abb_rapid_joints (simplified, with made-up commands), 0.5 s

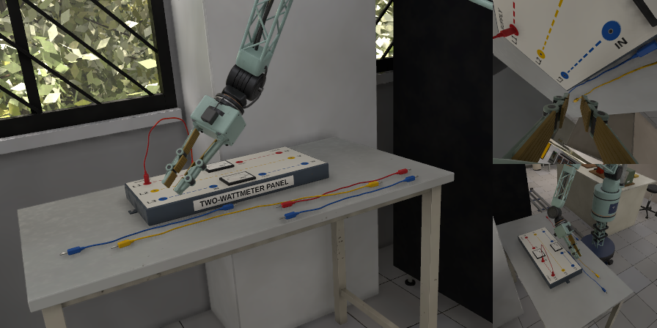R joints 71 58 90 72 51 13, 557 -775 109, 74 12 -67, -46 81 -36, 30. Torso joints 221. Camera 895 408 521, -40 -87 -30, -89 44 -9
MoveAbsJ [71.2,58.3,90.2,71.9,50.6,12.9], v10, fine, tool0;
g_MoveTo 29.6;
Set_torso [221.2];

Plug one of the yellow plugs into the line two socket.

MoveAbsJ [69.7,59.9,95.3,85.0,52.3,21.7], v150, fine, tool0;
